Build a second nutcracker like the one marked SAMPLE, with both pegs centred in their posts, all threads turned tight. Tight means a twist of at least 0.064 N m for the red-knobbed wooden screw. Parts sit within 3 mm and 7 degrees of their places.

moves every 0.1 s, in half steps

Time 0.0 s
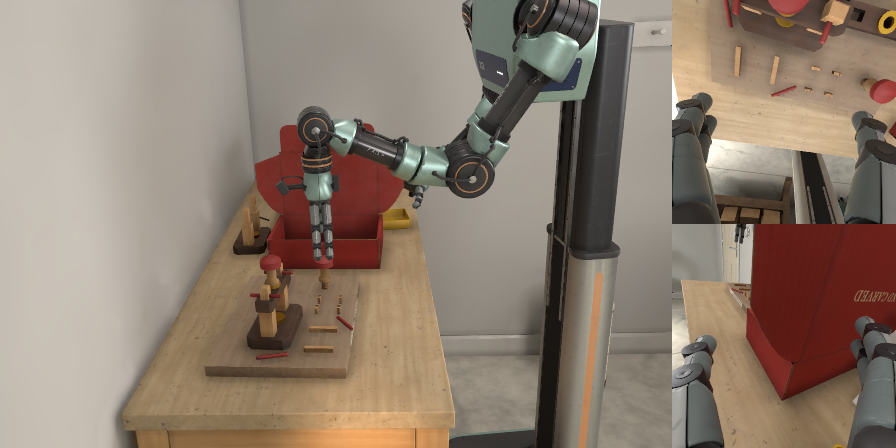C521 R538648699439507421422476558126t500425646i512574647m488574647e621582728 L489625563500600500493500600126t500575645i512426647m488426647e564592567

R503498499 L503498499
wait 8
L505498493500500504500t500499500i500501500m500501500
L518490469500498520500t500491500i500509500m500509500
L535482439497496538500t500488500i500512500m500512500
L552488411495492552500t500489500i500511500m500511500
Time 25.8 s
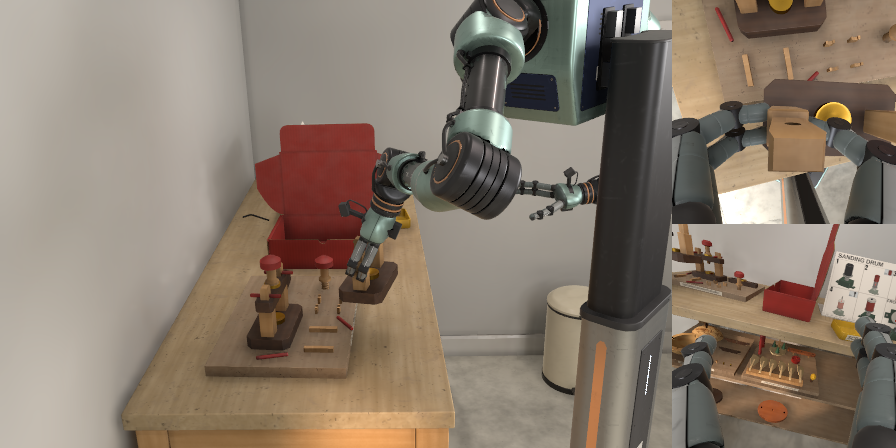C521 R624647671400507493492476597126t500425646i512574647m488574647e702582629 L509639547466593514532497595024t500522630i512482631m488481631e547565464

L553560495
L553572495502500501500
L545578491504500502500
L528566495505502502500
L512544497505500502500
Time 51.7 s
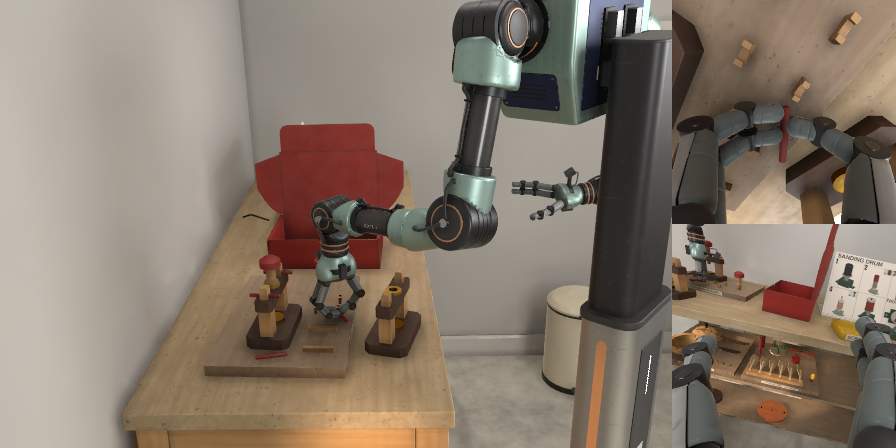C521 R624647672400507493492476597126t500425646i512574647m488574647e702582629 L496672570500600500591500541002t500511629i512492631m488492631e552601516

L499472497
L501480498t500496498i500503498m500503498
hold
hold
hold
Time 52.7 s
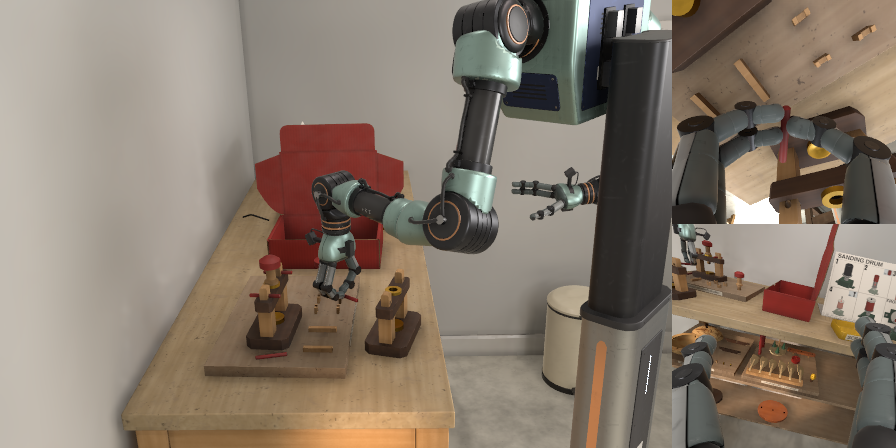C521 R624647672400507493492476597126t500425646i512574647m488574647e702582629 L497656561500600500563500578002t500511629i512492630m488492630e549597503

L516460444500432500500
L522482451500446500500
L524502465501466498500
L517508481501482498500
L505502493500494500500
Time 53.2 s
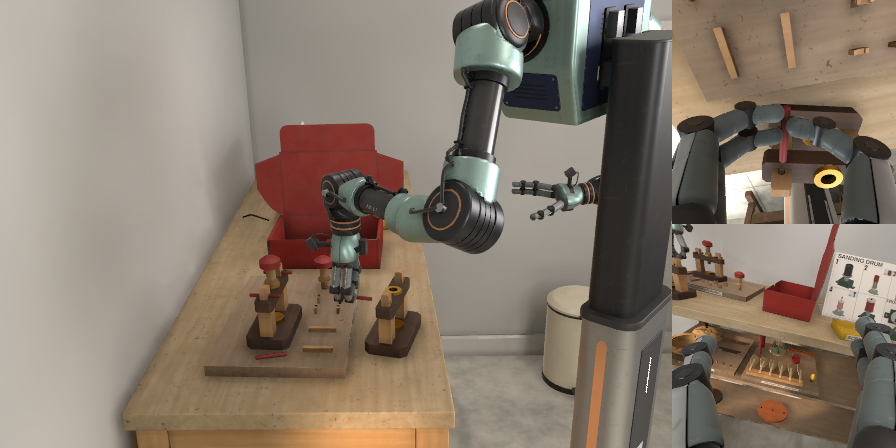C521 R625647671400507493492476597126t500425646i512574647m488574647e702582629 L502654552500600500532500595002t500511629i512492630m488492630e547589487

hold
hold
hold
hold
L511502494
L522502490
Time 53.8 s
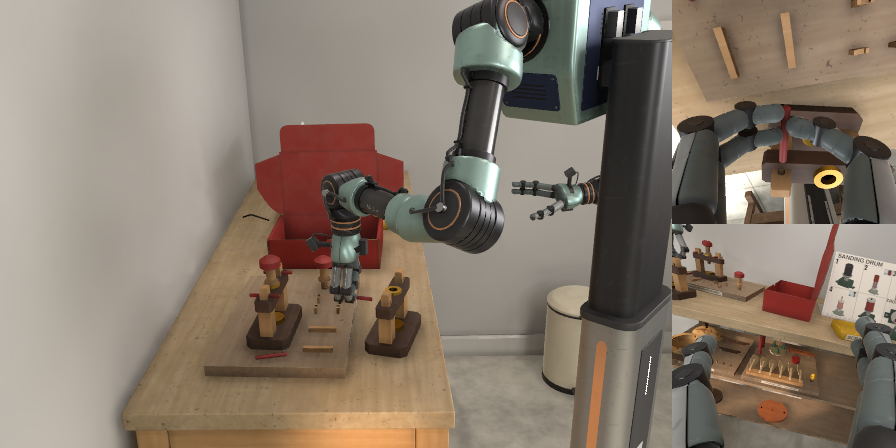C521 R624647672400507493492476597126t500425646i512574647m488574647e702582629 L503654551500600500532500595002t500511629i512492630m488492630e548589487

L524502491
L519502491
L517504492
L516502494
L518500495
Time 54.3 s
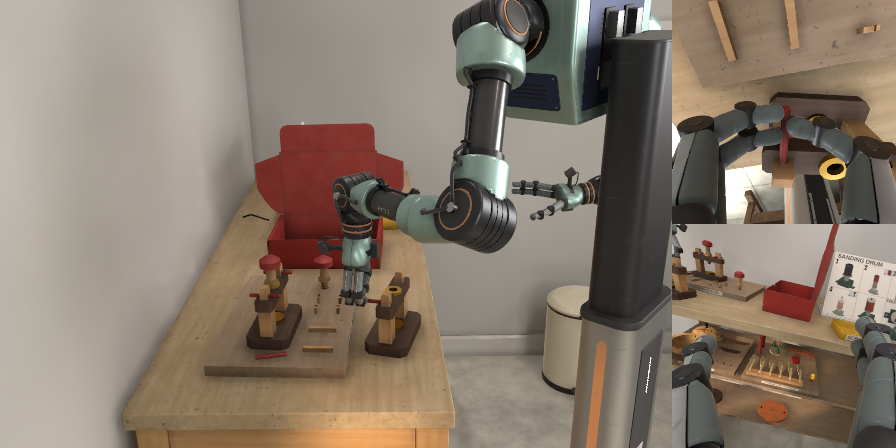C521 R625647672400507493492476597126t500425646i512574647m488574647e702582629 L508655549500600500532500595002t500511629i512492630m488492630e551588484

L520498494
L521500492
L517500492
hold
L503500497
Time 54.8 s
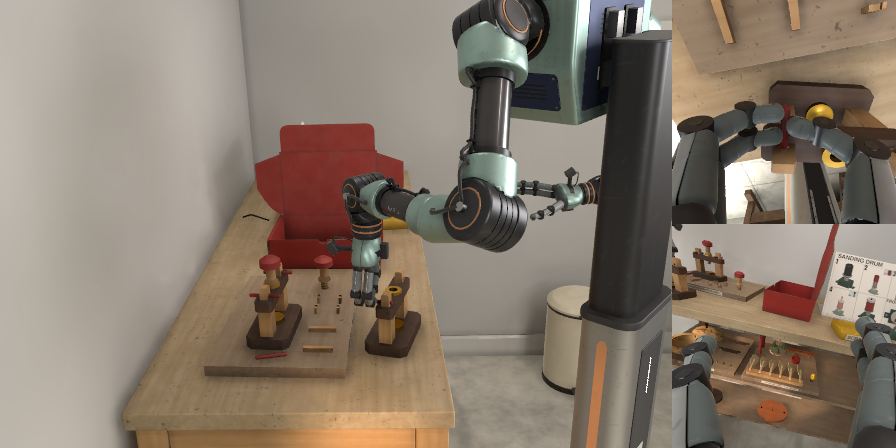C521 R625647672400507493492476597126t500425646i512574647m488574647e702582629 L512655548500600500532500595002t500511629i512492630m488492630e554587482

hold
hold
Lt500498499i500502499m500502499
L503500499t500501500i500501500m500501500
Lt500502500i500498500m500498500
Lt500503500i500497500m500497500
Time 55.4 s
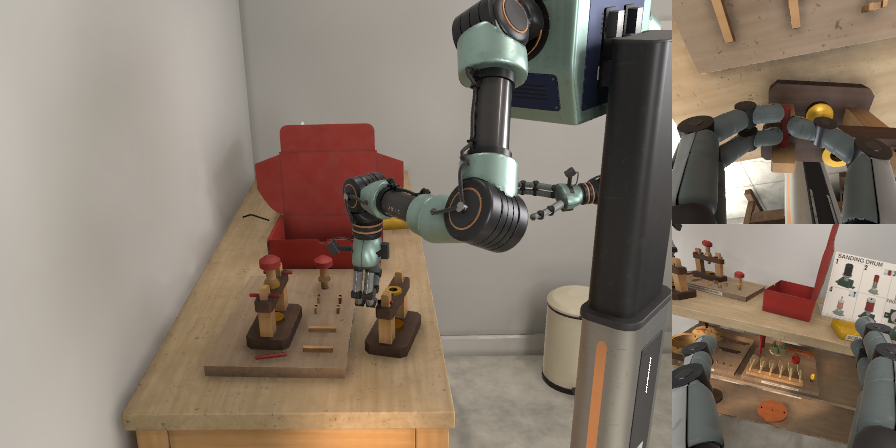C521 R625647672400507493492476597126t500425646i512574647m488574647e702582629 L512655548500600500532500595004t500512629i512491631m488491630e555587482

L485500504t500504500i500495500m500495500
L465498511t500505500i500493500m500493500
L452498516
L453500519
L475504522
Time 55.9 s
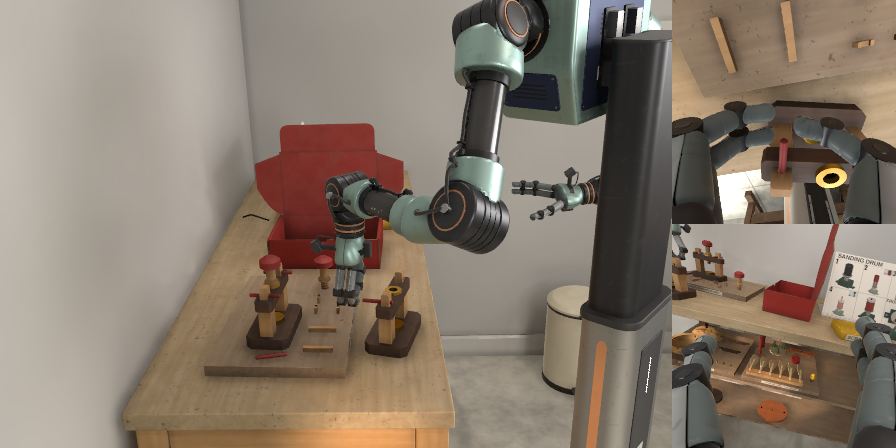C521 R624647672400507493492476597126t500425646i512574647m488574647e702582629 L503655552500600500532500595016t500517629i512484631m488484630e549589486

L499508523
L508506521
L510500513
L514498502
L520498494
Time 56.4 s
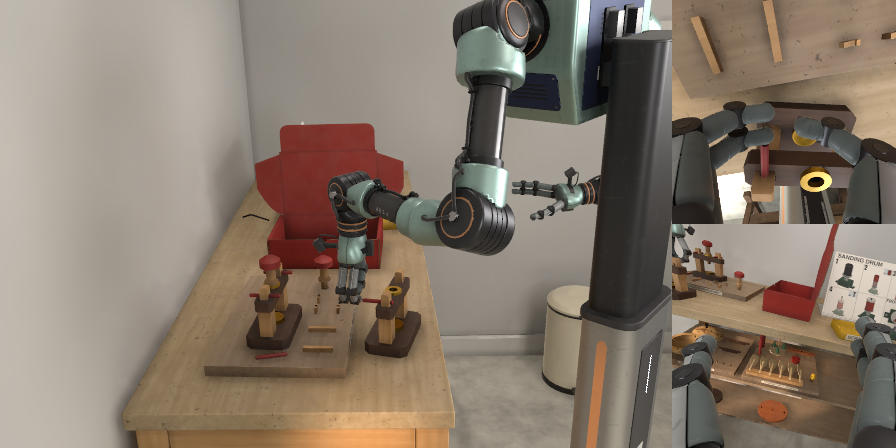C521 R625647672400507493492476597126t500425646i512574647m488574647e702582629 L506656555500600500532500595017t500518629i512484631m488484630e553593492

L524500491
L522500490
L517500492
L511500496
hold
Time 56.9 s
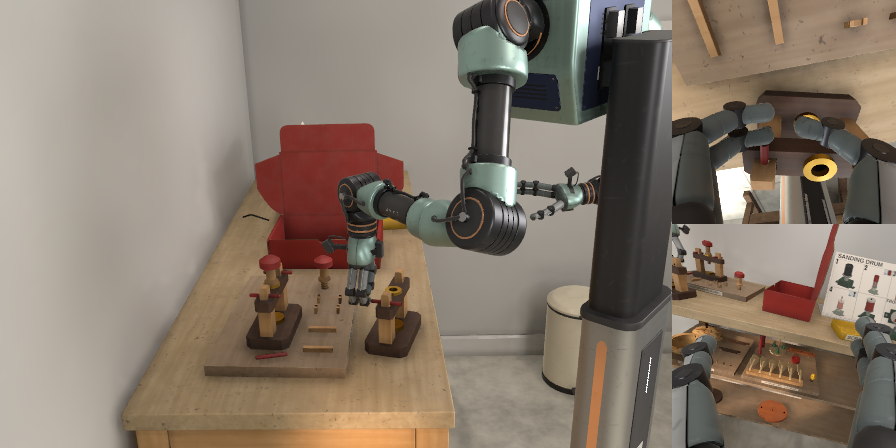C521 R625647672400507493492476597126t500425646i512574647m488574647e702582629 L510656554500600500532500595017t500518629i512484631m488484630e557592490

L498498499
L486498503
L474498508
L480500506
L491500500
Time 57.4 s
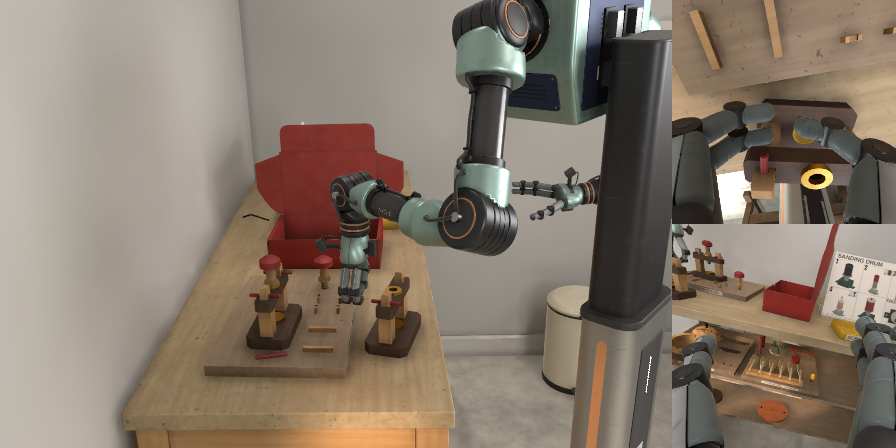C521 R624647672400507493492476597126t500425646i512574647m488574647e702582629 L506656555500600500532500595017t500518629i512484631m488484630e554593491

hold
hold
L496476500501532503500t500504500i500496500m500496500
L488454501504564506500t500512501i500488500m500488500
L485448500504586511500t500517504i500480507m500480507
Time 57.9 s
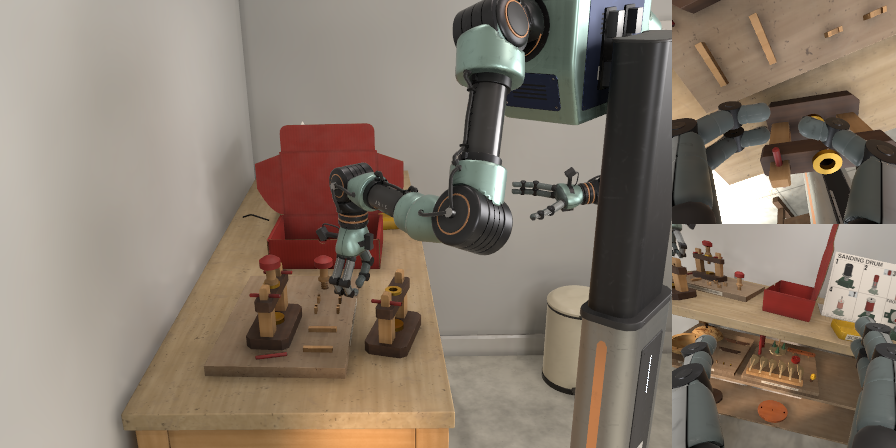C521 R625647672400507493492476597126t500425646i512574647m488574647e702582629 L504650555497600502559500581029t500524630i512478631m488478631e551591489

L485454495504600515500t500517507
L484462493502604516500i500487507m500487507
L482468490500604515500
L480474487495606515500
L479480484494604513500
